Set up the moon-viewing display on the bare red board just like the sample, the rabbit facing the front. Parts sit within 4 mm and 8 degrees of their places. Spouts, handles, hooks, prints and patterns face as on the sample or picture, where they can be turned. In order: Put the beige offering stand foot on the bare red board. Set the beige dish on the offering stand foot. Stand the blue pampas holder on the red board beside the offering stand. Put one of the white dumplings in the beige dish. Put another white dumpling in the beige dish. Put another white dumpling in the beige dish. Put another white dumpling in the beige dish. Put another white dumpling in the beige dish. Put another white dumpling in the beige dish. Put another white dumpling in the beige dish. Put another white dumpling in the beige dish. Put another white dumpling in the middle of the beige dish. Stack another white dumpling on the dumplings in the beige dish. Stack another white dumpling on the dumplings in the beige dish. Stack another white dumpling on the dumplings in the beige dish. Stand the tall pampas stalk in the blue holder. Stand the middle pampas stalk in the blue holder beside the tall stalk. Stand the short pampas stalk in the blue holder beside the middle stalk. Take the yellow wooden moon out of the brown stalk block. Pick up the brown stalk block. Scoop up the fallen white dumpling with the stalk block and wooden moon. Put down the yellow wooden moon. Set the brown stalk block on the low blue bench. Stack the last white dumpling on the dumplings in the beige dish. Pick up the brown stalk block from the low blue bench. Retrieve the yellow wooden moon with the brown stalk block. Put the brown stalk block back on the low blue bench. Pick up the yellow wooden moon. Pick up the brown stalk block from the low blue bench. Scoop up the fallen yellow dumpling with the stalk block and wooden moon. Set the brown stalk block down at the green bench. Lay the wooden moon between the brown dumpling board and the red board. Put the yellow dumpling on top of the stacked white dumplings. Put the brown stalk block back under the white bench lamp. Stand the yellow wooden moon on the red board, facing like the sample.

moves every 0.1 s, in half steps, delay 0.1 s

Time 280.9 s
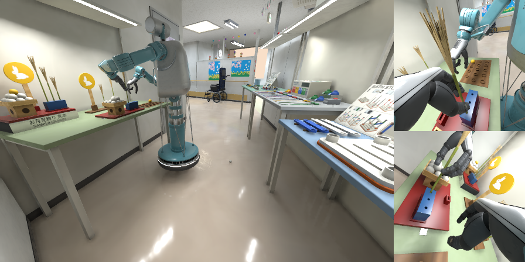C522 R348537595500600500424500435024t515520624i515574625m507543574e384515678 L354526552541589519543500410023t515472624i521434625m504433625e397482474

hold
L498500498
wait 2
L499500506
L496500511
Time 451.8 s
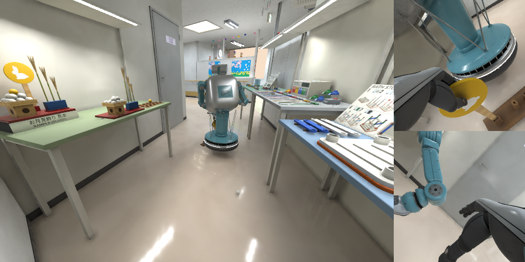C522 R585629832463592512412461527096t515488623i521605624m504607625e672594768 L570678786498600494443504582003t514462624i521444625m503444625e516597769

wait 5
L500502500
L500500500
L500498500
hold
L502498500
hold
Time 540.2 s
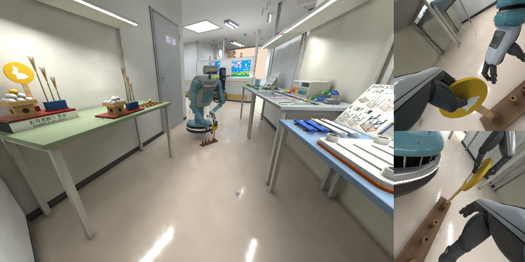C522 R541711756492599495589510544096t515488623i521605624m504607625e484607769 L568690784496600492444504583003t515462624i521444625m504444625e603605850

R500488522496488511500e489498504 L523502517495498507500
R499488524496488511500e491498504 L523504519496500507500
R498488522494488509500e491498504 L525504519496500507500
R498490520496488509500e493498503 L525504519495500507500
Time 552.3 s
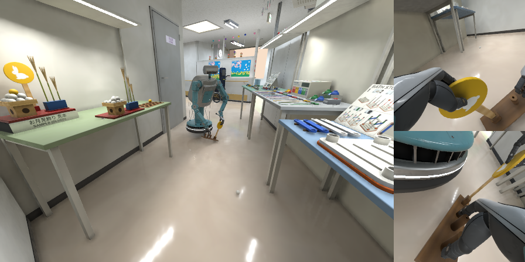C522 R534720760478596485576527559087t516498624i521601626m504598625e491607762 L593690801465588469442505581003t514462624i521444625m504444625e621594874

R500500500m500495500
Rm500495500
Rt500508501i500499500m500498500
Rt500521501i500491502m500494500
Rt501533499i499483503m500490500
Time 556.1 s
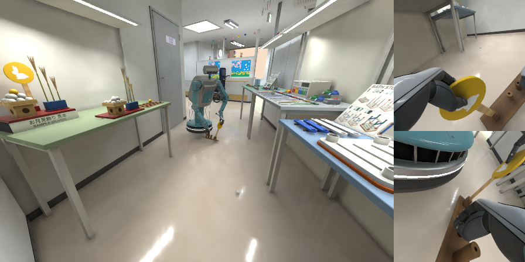C522 R534720760478596485576527559000t516552618i522559623m504551623e491607762 L593690801465588469442505581003t515462624i521443625m504445625e621594874

Rt499495502i499501501m500502501
Rt499488504i500506502m500504502
Rt499488504 Lt497480492i500513495m500504498
hold
Rt500508497i500493498m500497499
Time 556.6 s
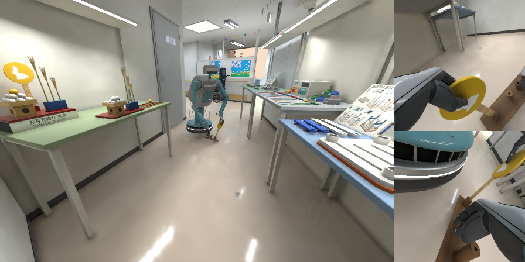C522 R534720760478596485576527559003t515542622i521564625m504554624e491607762 L593690801465588469442505581003t515462624i521443625m503444625e621594874

Rt503522490i499484494m501493496
Rt503525488i499483493m501492496
hold
Rt501509496i500494498m500496499
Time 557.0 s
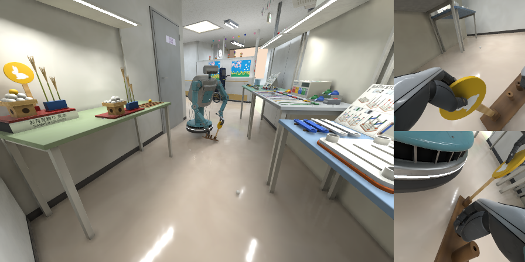C522 R534720760478596485576527559000t516551619i521557623m505552623e491607762 L593690801465588469442505581003t515462624i522443625m503444625e621594874

Rt500501499i500499500m499499500
Rt499494502i500504502m499501501
Rt499489503i500506502m500502501
hold
Rt499499500i500499499m500499499
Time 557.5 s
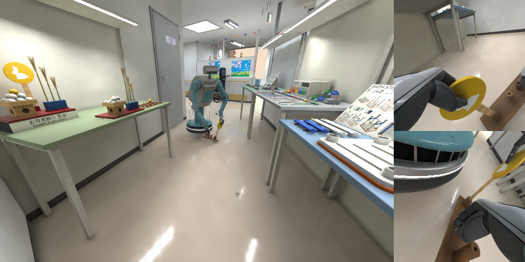C522 R534720760478596485576527559000t515544621i522562625m504553625e491607762 L593690801465588469442505581003t515462624i522443625m503444625e621594874

Rt501515494i499489496m500495497
Rt503526488i499482493m500492496
Ri499486494
Rt501510495i499494497m500496498
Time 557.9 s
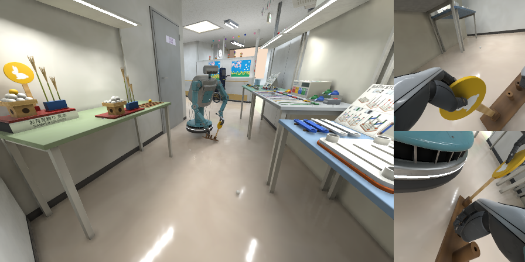C522 R534720760478596485576527559000t516551619i522557623m504551623e491607762 L593690801465588469442505581003t515462624i522443625m503444625e621594874

Rt500501499i499499499m500499499
Rt499493502i499504501m500501500
Rt499489504i500506503m500503502
Ri500505502
Rm500502501
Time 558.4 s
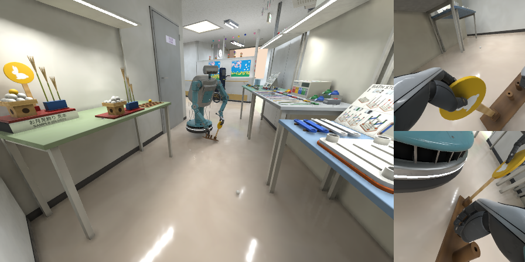C522 R534720760478596485576527559000t515547620i521561625m504552624e491607762 L593690801465588469442505581003t515462624i522443625m503444625e621594874

Rt499495502i500502501m500504501
R500496502t499478505i500517503m500519504
R501494504t500457503i500534501m500541503
R501492506t501452498i500536497m500543500
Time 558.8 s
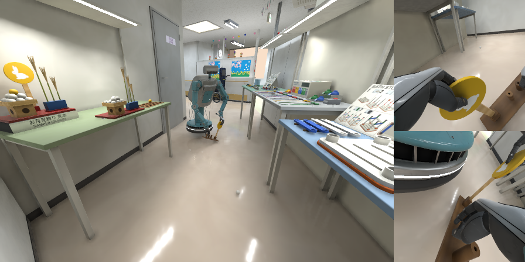C522 R534719760479596484576526559014t514535625i522569627m504559626e490607762 L593690801465588469442505581003t515462624i522443625m503444625e621594874

R501490506i500525495m500533496
R501488506m500518496
R505484507t501495499i499503499
R507480505m500502500
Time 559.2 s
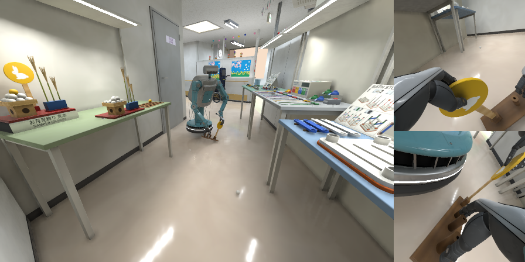C522 R535717762479596485576526559096t515489623i522605624m504604625e488607763 L593690801465588469442505581003t513462624i522444625m503443625e621594874

R509478504
R509478504
R511478506
R511478504
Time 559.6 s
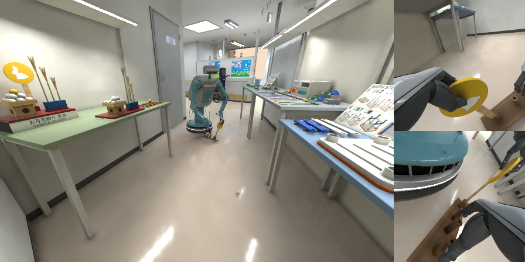C522 R537713763478596485576527559096t516488623i521605624m504606625e484607764 L593690801465588469442505581003t513462624i522444625m503443625e621594874

R509478504
R507480504
R505486503
R504494501 Lt499481492m501507497
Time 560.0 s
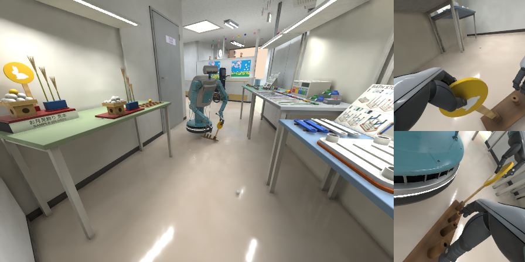C522 R539708764478596485576527559096t516488623i521605624m504606625e482606765 L593690801465588469442505581003t513462624i522444625m503443625e621594874

hold
hold
hold
hold
hold
hold
hold
Lt500481493i498513495
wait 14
Lt501481492
hold
hold
hold
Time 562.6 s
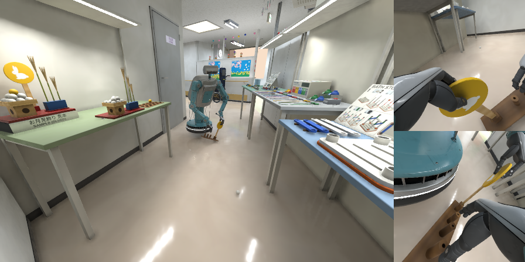C522 R539707764478596485576527559096t516488623i521605624m504606625e482606765 L593690801465588469442505581003t514462624i521443625m504443625e621594874

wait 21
R495508497497502504500
R491516496497502505500
R489524494497502505500
R487528493497502504500
R489528494
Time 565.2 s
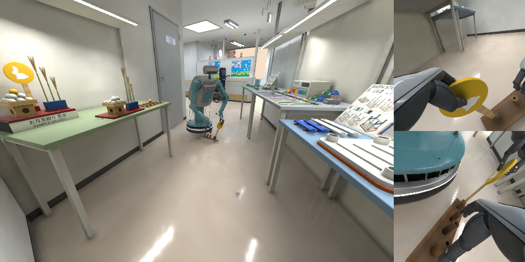C522 R537710763475595483576530558096t516488623i521605624m504606625e484607765 L593690801465588469442505581003t514462624i521443625m504443625e621594874

R489526494 Lt502481493i499514494
R491522492
R491518494
R496510497
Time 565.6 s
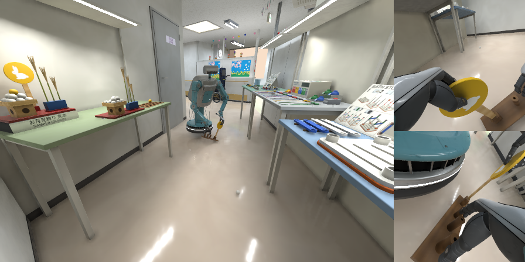C522 R535716761475595483576531557096t516488623i521605624m504606625e487607764 L593690801465588469442505581003t514462624i521444625m504443625e621594874

R498504500
hold
hold
Rt499506501i500494501m500498500
Rt499512501i500488501m500492500
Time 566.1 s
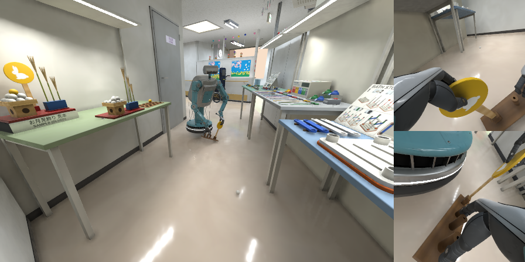C522 R534717761475595483576531557096t516488623i521605624m504606625e488607764 L593690801465588469442505581003t514462624i521444625m504443625e621594874

Rt500515501i500485501m500488500
Rt500513500i500488500m500488500
Rt500505500i500501500m500488500
Ri500499500m501500500
